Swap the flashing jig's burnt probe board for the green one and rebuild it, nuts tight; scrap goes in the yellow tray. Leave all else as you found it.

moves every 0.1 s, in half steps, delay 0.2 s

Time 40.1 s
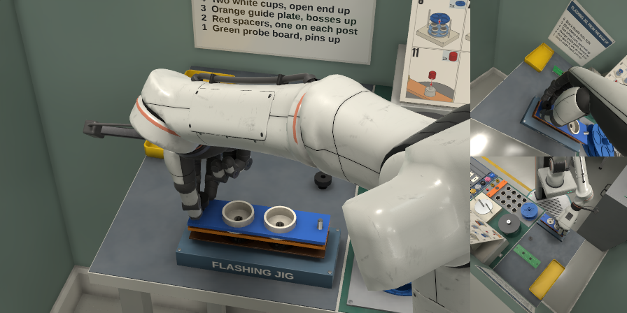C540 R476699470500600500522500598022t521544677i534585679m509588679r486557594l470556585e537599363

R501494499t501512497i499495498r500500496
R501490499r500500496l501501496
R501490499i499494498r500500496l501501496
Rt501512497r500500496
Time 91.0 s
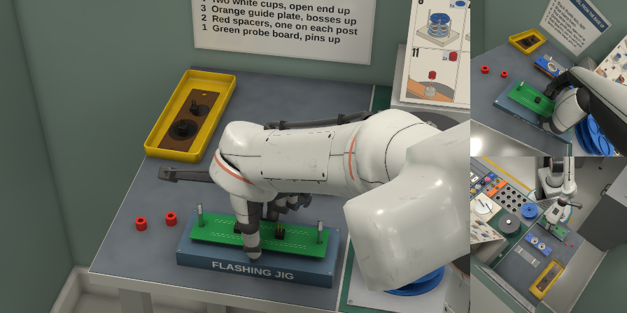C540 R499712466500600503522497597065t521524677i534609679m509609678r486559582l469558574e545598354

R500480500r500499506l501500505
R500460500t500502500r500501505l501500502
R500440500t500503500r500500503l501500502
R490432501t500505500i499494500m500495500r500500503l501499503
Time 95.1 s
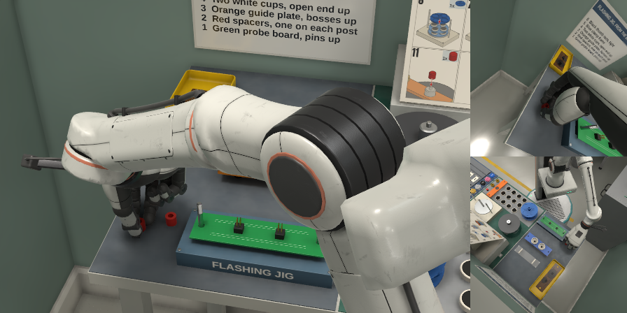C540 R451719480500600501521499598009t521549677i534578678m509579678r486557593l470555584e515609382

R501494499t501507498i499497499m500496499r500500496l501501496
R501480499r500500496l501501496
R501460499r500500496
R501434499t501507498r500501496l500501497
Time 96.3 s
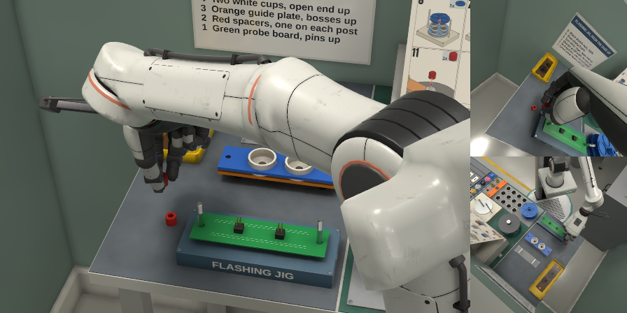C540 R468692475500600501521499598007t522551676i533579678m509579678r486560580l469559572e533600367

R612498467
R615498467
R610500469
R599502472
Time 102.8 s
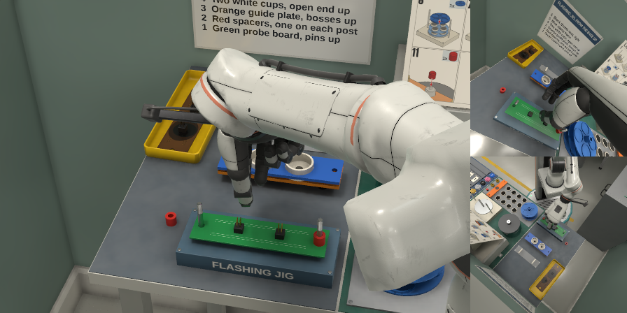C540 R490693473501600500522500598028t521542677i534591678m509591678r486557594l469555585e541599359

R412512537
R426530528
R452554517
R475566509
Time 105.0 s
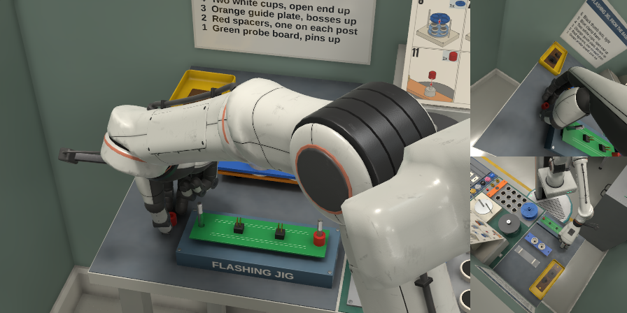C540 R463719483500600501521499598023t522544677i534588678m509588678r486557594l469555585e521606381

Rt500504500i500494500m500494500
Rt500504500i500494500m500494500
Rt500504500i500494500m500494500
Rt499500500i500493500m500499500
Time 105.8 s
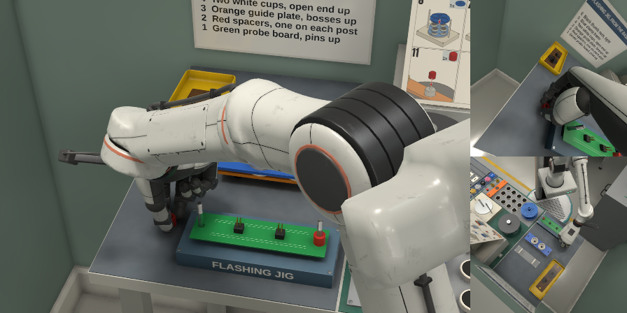C540 R463719483500600501521499598008t521549677i534578678m509579678r486557594l470555584e521606381

Ri499497499r500500496l501501496
R503496500i499496499r500500496l501501497
R501482499r500500496l501501497
R501462499r500501496l500501497
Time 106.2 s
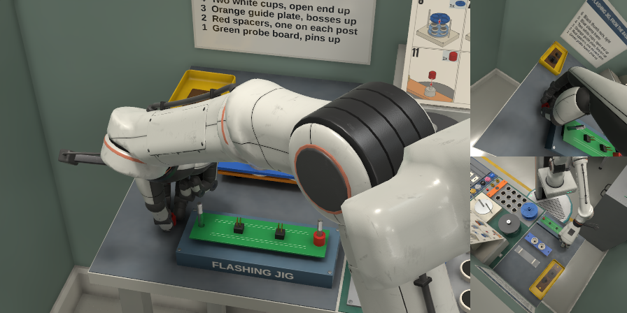C540 R463719483500600501521499598007t522550676i534578678m509580678r486557588l470557579e521606381

R501434499m499496498r499501496l500500497
R507416496r499501496l500501497
R520410483t501508498r499501496l500501497
R535418467m500496498
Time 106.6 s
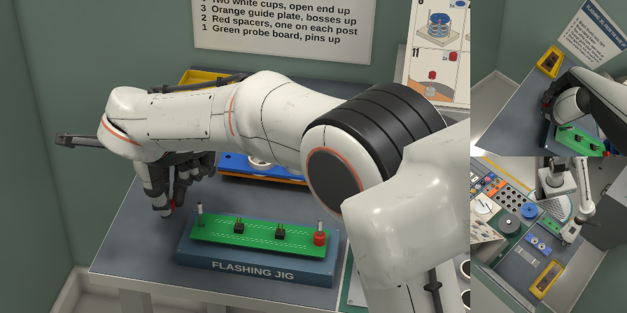C540 R463707482500600501521499598007t522550676i534578678m509579678r486558583l470558575e525604376

R547442456t501509497i499495498m500495498r500502498l500501498
R549474453
R544498462r500502499
R534510472r499502499
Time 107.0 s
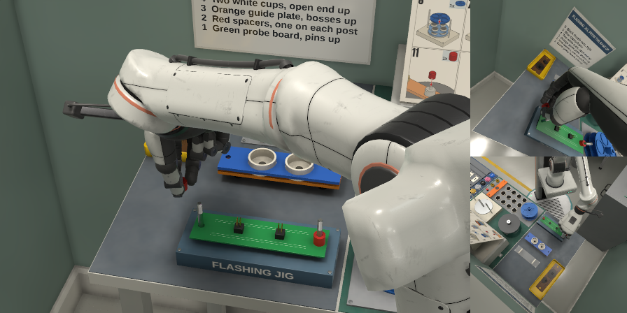C540 R472694474500600501521499598007t522551676i534578678m509579678r486559580l469560572e535600365

R518510484
hold
Rt501507498i499497499m500496498
Rm500497498
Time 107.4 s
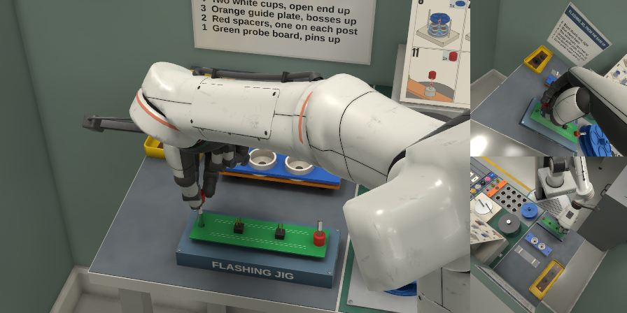C540 R477695470500600501521499598007t522551676i534577678m509579678r485561579l469560572e538599361

hold
Rt500506499
hold
hold
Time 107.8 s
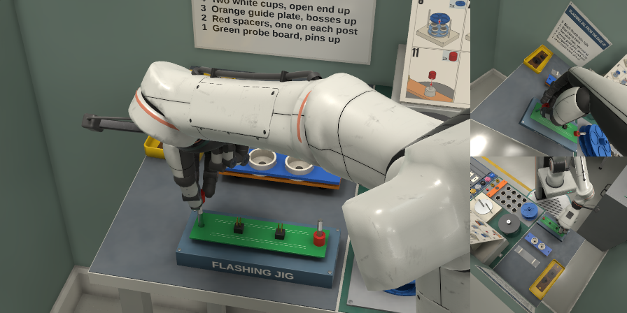C540 R477696470500600501521499598007t522550676i534578678m509579678r485561579l469560572e538599362

hold
R500502500
R500508500
R501510501
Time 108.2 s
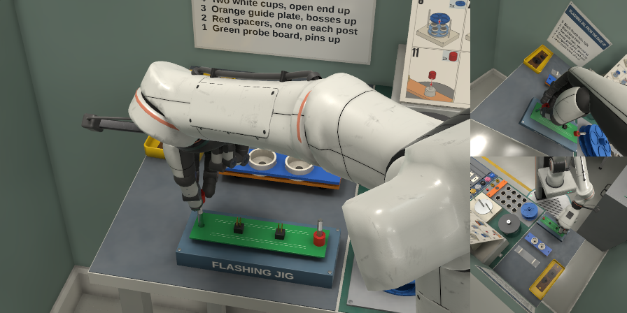C540 R476696470500600501521499598007t522550677i534578678m509579678r485561579l469560572e538599362

R503510500
R501506499
hold
hold
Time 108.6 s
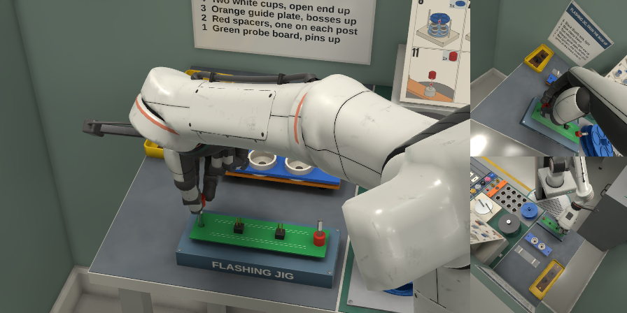C540 R476698470500600501521499598007t522550677i534578678m509579678r485561579l469560572e538599362

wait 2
R501510499
R503520500
R501522501t501507498m500497499l501499501
R500514500
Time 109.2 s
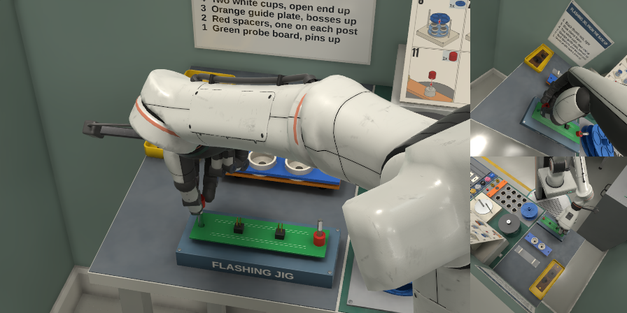C540 R477700470500600500521500598007t522550677i534578678m509579678r485561579l469560572e537599363

R501508499
hold
hold
hold
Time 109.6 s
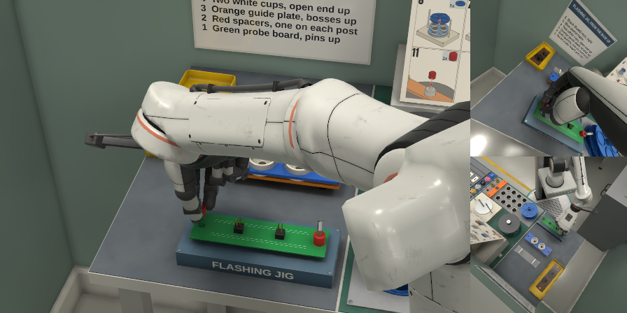C540 R476703471500600501521499598007t522550677i534578678m509579678r485561580l469559573e536599364

R501512499
R501524499
R500528500
R500520500
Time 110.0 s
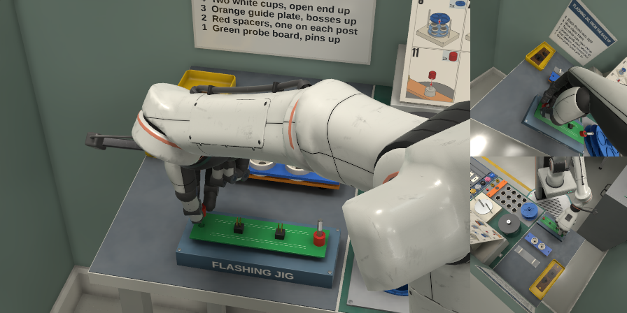C540 R477705470500600500521500598007t522550677i534578678m509579678r485561580l469559573e536600365

R501510499
hold
hold
hold
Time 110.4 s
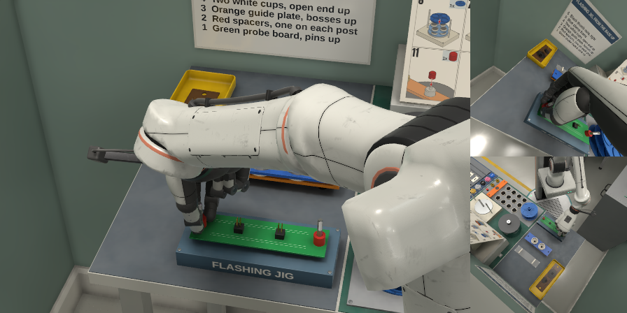C540 R476709471500600501521499598007t522550677i534578678m509579678r485561580l469559573e535600366

Rt500504499i499498500m500498500
R501498499t500499500i500499500m500499500l500500501
Ri500501500m500501500l500500501
Rt500498500i500502499m500502499l501500500
Rt500498500i500503500m500503500l501500500
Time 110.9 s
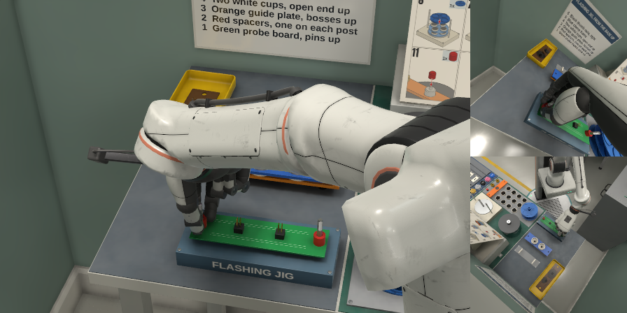C540 R476709470500600501521499598009t522549677i534578679m509580679r485561580l469559573e535600365

Rt500497500i500503500m500503500
Rt500495500i500508500m500507500r501497504l500499502
Rt500498500r501496505l500500505
Rm500504500r500498509l501498505
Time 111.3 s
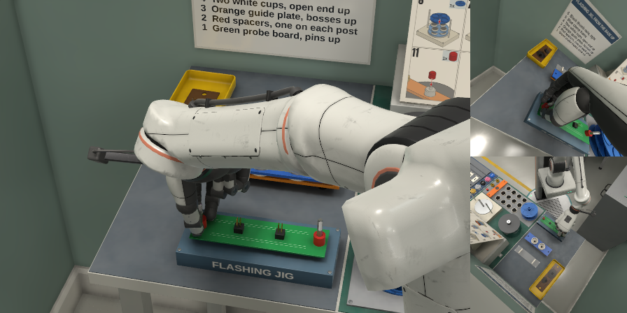C540 R476709470500600501521499598015t521546677i534582678m509583678r485561580l469559573e535600365

R501492499r500499506l502496505
R501478499l501497505
R501458499r500500503l501499505
R500436500r500500503l500501504
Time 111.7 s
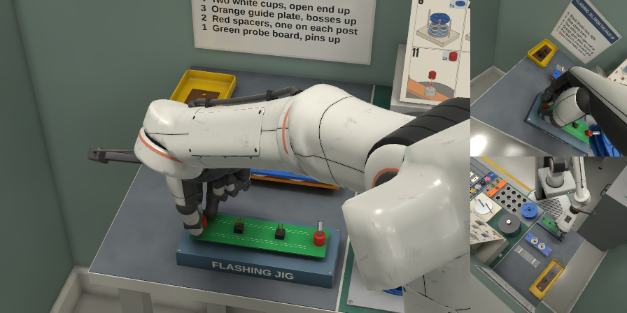C540 R477708470500600501521499598023t521545677i534588678m509588678r486557589l470555580e536600365

R503430503r500500503
R511448511r500500503
R524470527t500496500i499504500m500504500
R541488549t500490500i499510500m500510500
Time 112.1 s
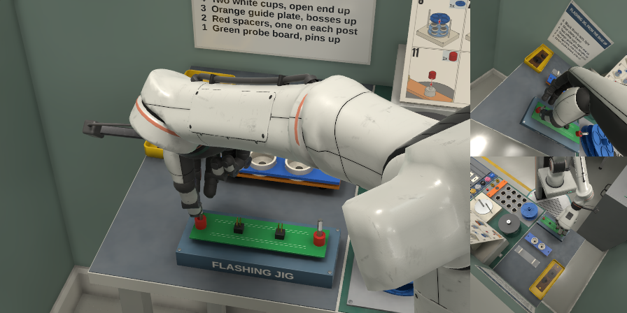C540 R477695471500600501521499598022t521545677i534588678m509588678r486557592l469556584e539599361

R557500565t500485500i500515500m500514500
R567506578t500483500i500517500m500516500
R569512581t500484500i500515500m500515500
R572522583t500490500
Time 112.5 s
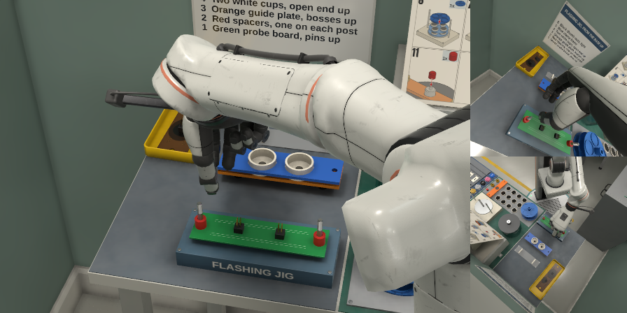C540 R487693483500600500521500598047t521532677i534601678m509601678r486557594l469556584e538600366

R569530581
R564534572
R552534561
R538526544
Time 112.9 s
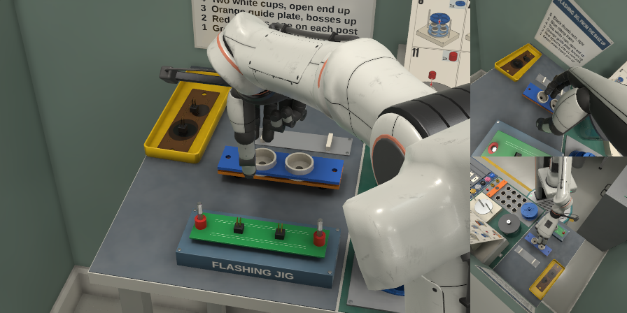C540 R501698501500600499521501598072t521520677i533613678m509613678r486557594l469556585e536602377

R524516527
R510504510
hold
hold
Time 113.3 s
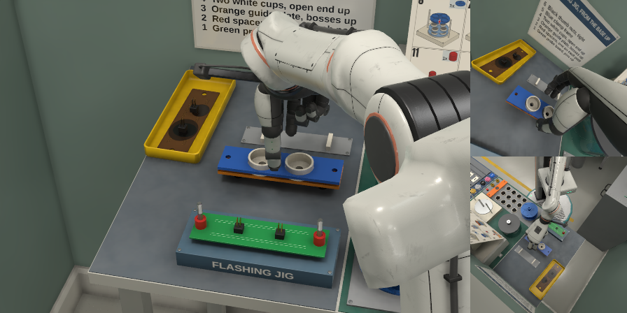C540 R509704509500600500521501598072t521520677i533613678m509613678r486557594l469556585e536604383

hold
hold
hold
hold
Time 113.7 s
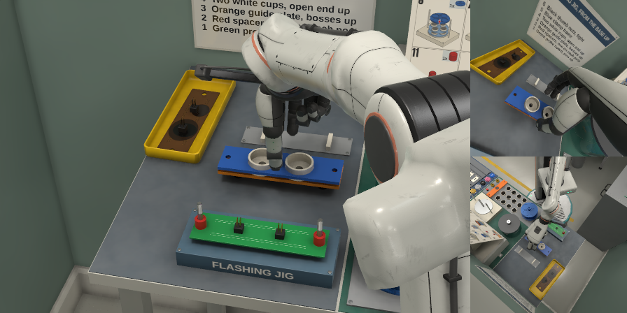C540 R509704509500600500521500598072t521520677i533613678m509613678r486557594l469556585e536604383

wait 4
R500514497
R500532497
R500544497
R500544497
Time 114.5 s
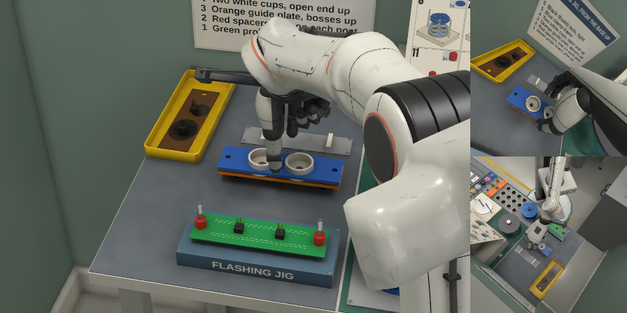C540 R509707509500600500521500598072t521520677i533613678m509613678r486557594l469556585e536604384

R500540497
R501528499t500505500i500497500m500497500
R501514499t500507500i500495500m500495500
Rm500495500
